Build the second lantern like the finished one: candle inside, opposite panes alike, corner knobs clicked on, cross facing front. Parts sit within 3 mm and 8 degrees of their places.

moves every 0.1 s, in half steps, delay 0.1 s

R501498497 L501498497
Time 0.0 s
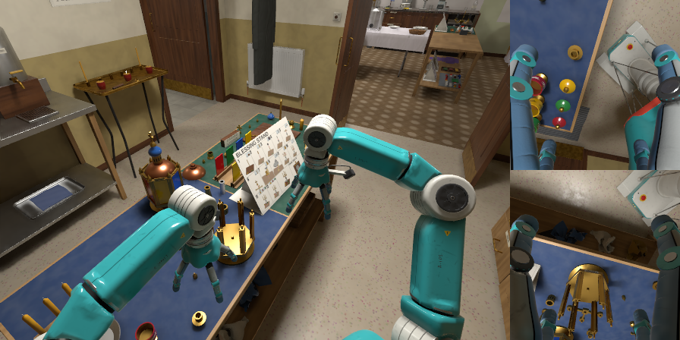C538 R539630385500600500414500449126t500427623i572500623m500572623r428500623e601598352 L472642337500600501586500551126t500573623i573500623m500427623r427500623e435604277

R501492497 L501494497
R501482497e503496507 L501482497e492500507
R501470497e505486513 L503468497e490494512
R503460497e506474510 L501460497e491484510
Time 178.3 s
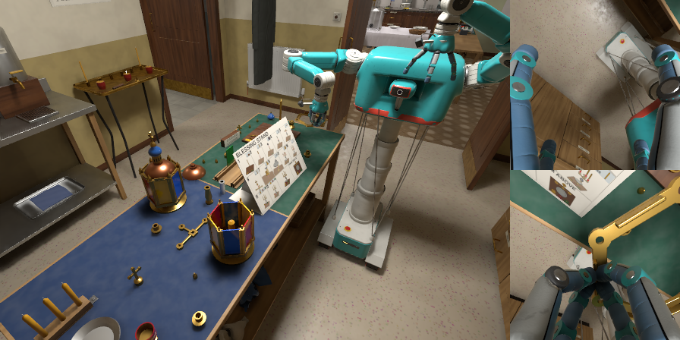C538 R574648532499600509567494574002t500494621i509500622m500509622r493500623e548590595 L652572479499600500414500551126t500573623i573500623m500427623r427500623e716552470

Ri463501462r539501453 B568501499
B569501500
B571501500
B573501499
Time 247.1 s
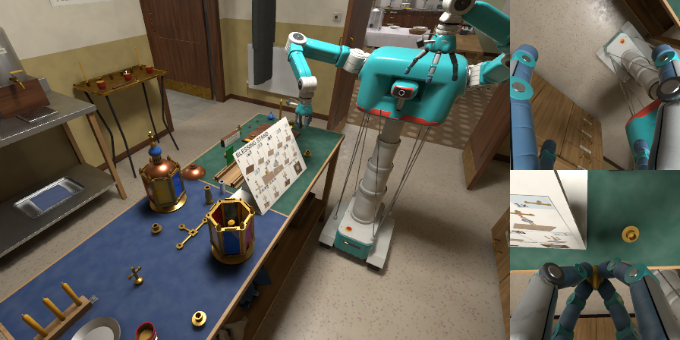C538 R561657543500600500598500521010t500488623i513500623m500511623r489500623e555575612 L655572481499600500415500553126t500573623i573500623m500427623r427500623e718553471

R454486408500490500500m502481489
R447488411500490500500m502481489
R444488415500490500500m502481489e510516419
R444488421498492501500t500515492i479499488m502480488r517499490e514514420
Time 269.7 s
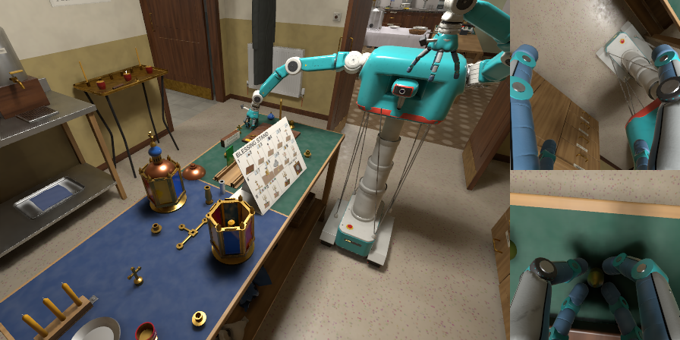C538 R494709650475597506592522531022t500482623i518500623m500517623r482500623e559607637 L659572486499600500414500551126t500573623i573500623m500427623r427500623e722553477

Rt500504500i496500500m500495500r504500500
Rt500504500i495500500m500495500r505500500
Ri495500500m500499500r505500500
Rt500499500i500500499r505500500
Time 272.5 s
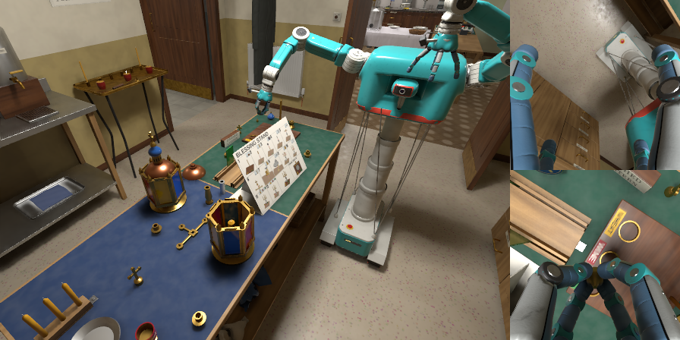C538 R511656586475597494567521572011t500487623i513500623m500511623r489500622e564574642 L659572486499600500414500551126t500573623i573500623m500427623r427500623e722553477

R511482462500490500500
R505488481
hold
hold
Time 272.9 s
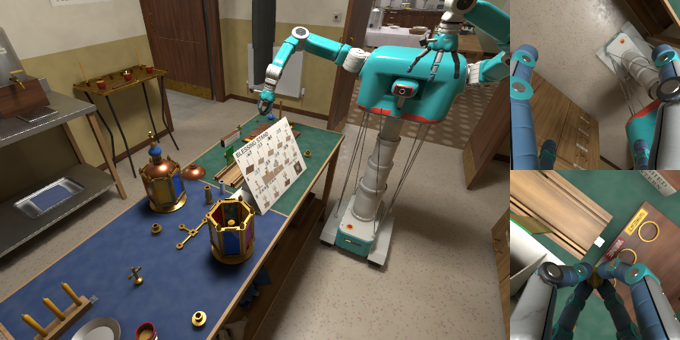C538 R513653578475597492562522576011t500487623i513500623m500511623r489500622e563573639 L659572486499600500414500551126t500573623i573500623m500427623r427500623e722553477

hold
hold
hold
B502500500
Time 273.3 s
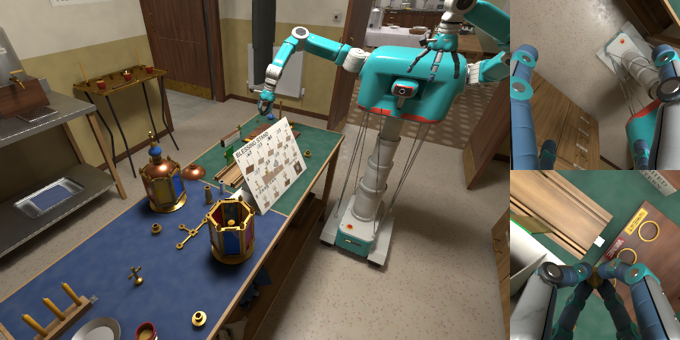C538 R513653578476597492562522576011t500487623i513500623m500511623r489500622e563573639 L659572486499600500414500551126t500573623i573500623m500427623r427500623e722553477

B507500500
B515500500
B523500500
B531500501
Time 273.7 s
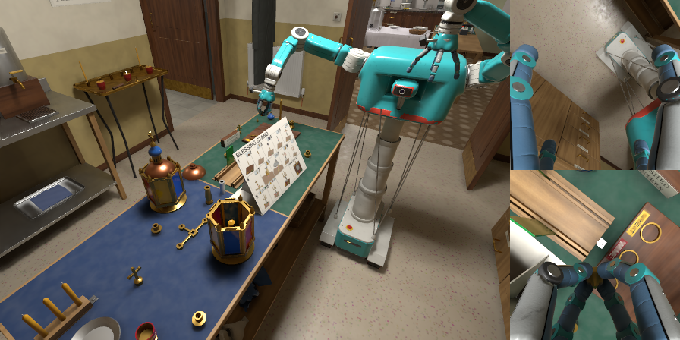C538 R511652575475597492562522575011t500487623i513500623m500511623r489500622e559573634 L657572482499600499414500551126t500573623i573500623m500427623r427500623e719553472

B538500501
B545500501
B551500501
B556500501
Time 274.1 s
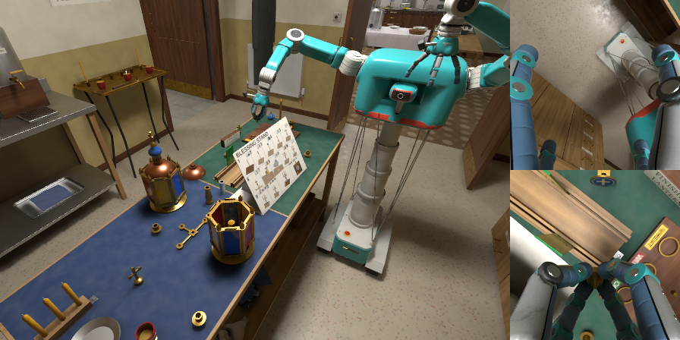C538 R503652562475597492562522575011t500487623i513500623m500511623r489500622e553573622 L649572469499600499414500551126t500573623i573500623m500427623r427500623e712553460

B561500502
B565500502
B569500502
B570501502
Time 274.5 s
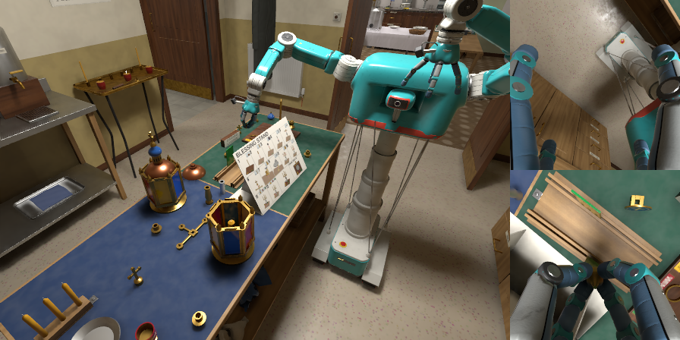C538 R488653536476597492562522575011t500487623i513500623m500511623r489500622e535573593 L634572443499600499414500551126t500573623i573500623m500427623r427500623e695553431

B571501503
B571501501
B570501499
B568501499
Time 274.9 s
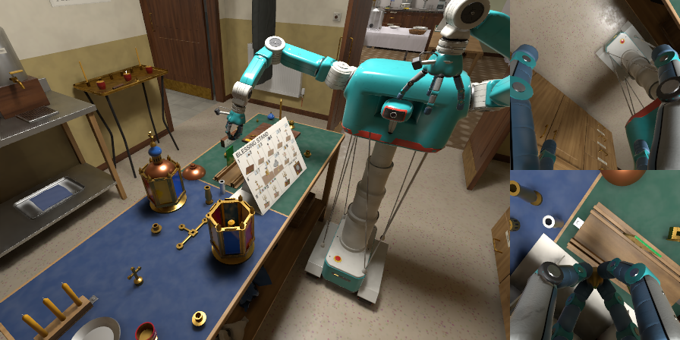C538 R472653507476597492561522576011t500487623i513500623m500511623r489500622e519573566 L619572416499600500414500550126t500573623i573500623m500427623r427500623e681553405

B566501498
B562501498
B557500498
B552500498
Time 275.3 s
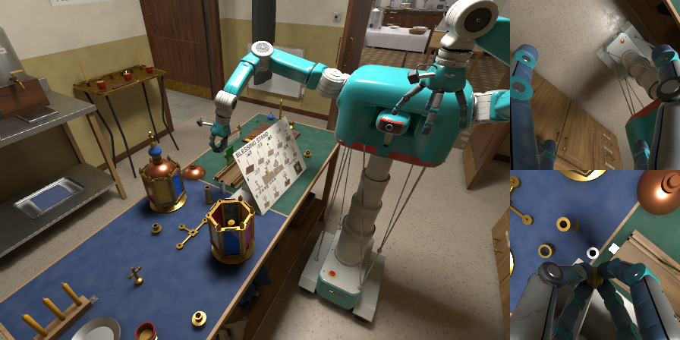C538 R458653482476597492561522576011t500487623i513500623m500511623r489500622e506573542 L605572392499600500413500550126t500573623i573500623m500427623r427500623e667553382

B546500498
B539500499
B532500499
B524500499
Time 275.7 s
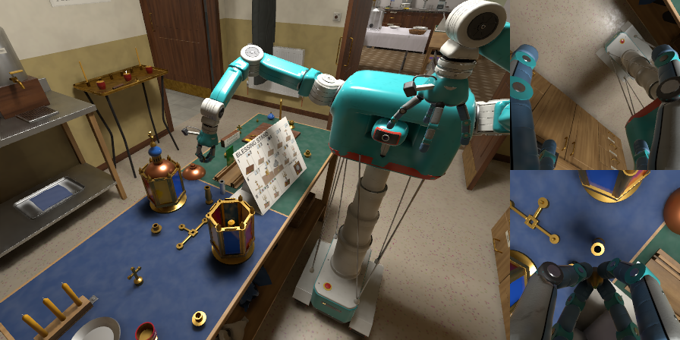C538 R450653468476597492561521576011t500487623i513500623m500511623r489500622e498573530 L596572377499600500413500550126t500573623i573500623m500427623r427500623e660553369

B516500499
B508500499
Ri483500491m500481488
hold
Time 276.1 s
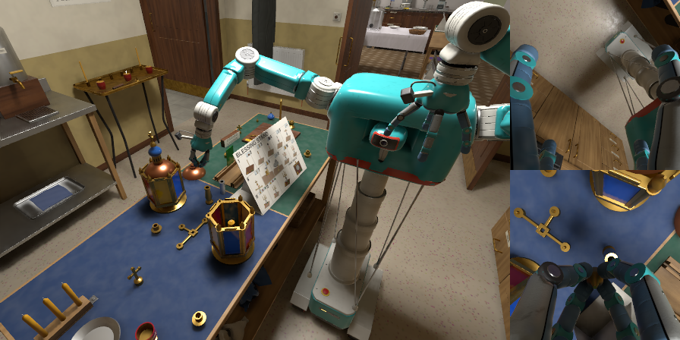C538 R446653462476597492561521576011t500487623i513500623m500511623r489500622e495573524 L592572370499600500414500550126t500573623i573500623m500427623r427500623e656553363

hold
hold
hold
hold
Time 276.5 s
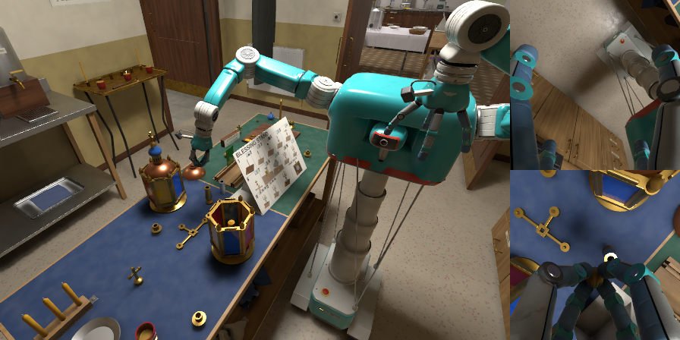C538 R446653462476597492561522576011t500487623i513500623m500511623r489500622e495573523 L592572371499600500414500550126t500573623i573500623m500427623r427500623e656553363

hold
hold
hold
R504498483
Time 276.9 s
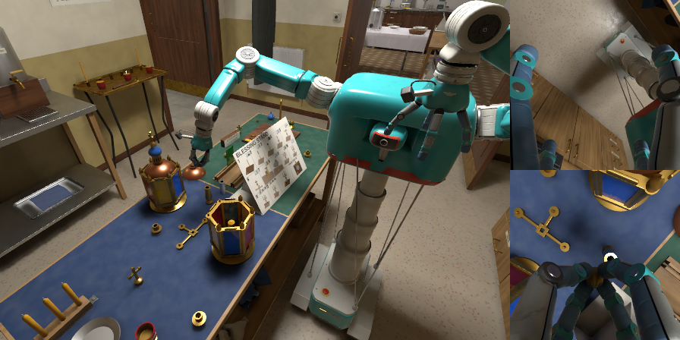C538 R446653462476597492561522576011t500487623i513500623m500511623r489500622e495573523 L592572371499600500414500550126t500573623i573500623m500427623r427500623e656553363

R510498464
R518500440
R522502423
R525502409
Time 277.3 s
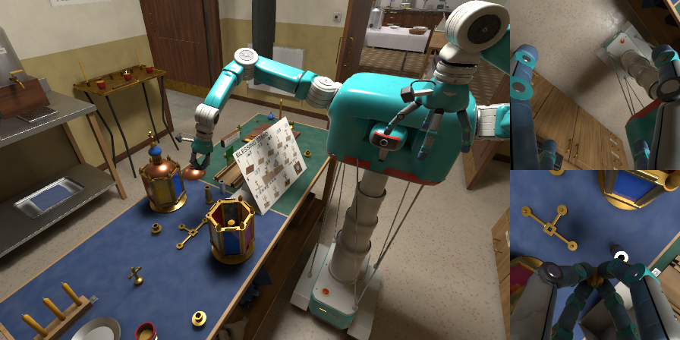C538 R449653452476597492561522576011t500487623i513500623m500511623r489500622e492574515 L592572371499600500414500550126t500573623i573500623m500427623r427500623e656553363

R527502404502500499500
R527502404501502497500
R527502402
R527502402e494508412
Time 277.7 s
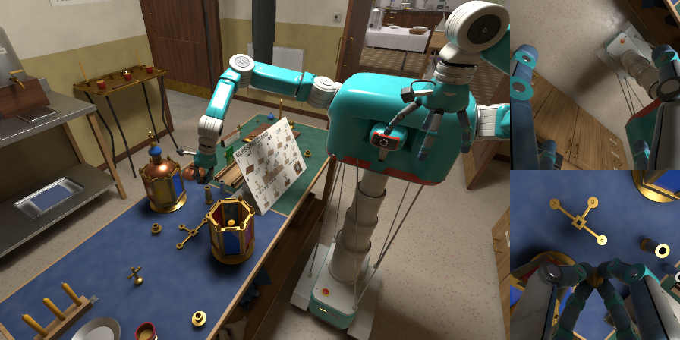C538 R455654431477597493562520576011t500487623i513500623m500511623r489500622e488577497 L592572371499600500414500550126t500573623i573500623m500427623r427500623e656553363

R527504404e500508410
R526506411
R523510420500500500500
R516514447
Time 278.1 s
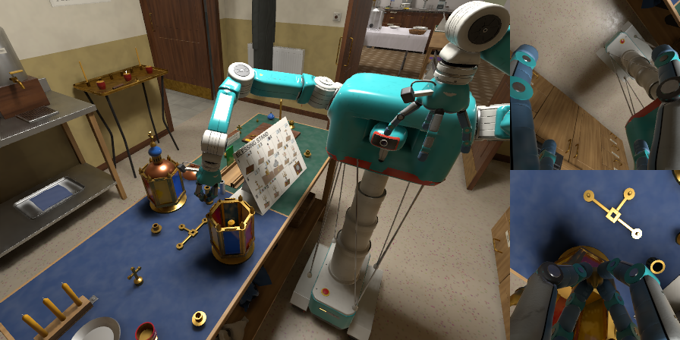C538 R460656413477597493562520576011t500487623i513500623m500511623r489500622e489578483 L592572371499600500414500550126t500573623i573500623m500427623r427500623e656553363

R508516471
R503508490
R502502499
hold
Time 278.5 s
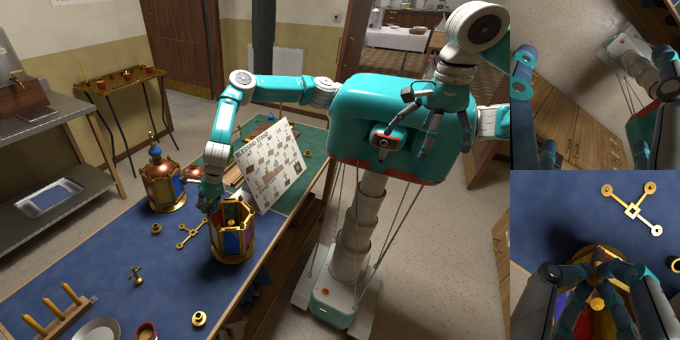C538 R462659405477597493562520576011t500487623i513500623m500511623r489500622e490581475 L592572371499600500414500550126t500573623i573500623m500427623r427500623e656553363

hold
R501496502
hold
R501496504
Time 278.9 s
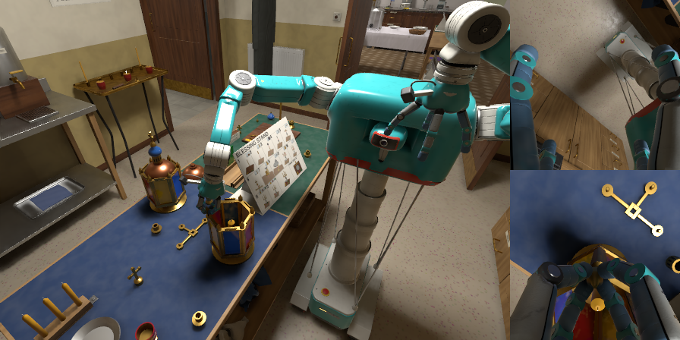C538 R462660405477597493562520576011t500487623i513500623m500511623r489500622e490581475 L592572371499600500414500550126t500573623i573500623m500427623r427500623e656553363

R501496504
hold
R501496502
hold
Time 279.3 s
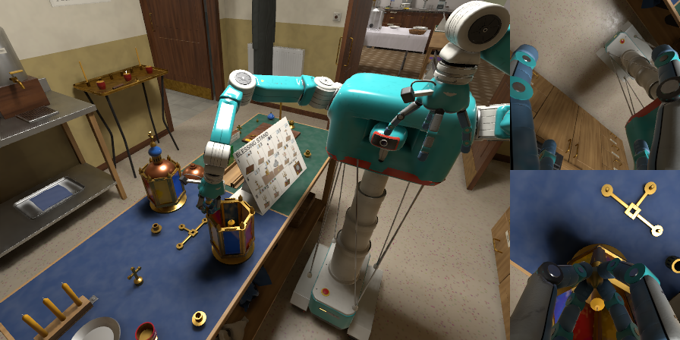C538 R462659405477597493562520576011t500487623i513500623m500511623r489500622e490581475 L592572371499600500414500550126t500573623i573500623m500427623r427500623e656553363

hold
R503500503502500499500
R504502505
R502504506501500497500
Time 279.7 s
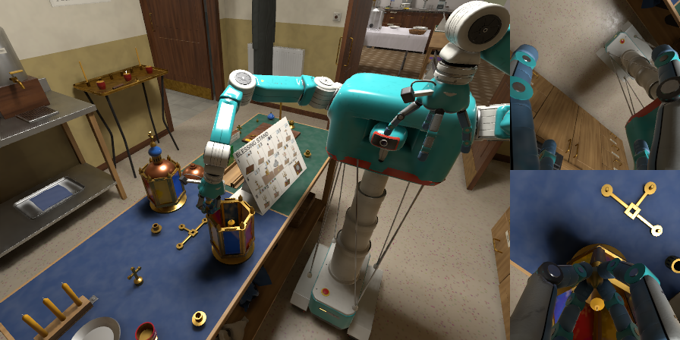C538 R462660405477597494562519576011t500487623i513500623m500511623r489500622e490581475 L592572371499600500414500550126t500573623i573500623m500427623r427500623e656553363

R501504504501502497500
R503504503i483499490r517499490
R503504501i483499490r517499490
R501506502i483499490r517499490
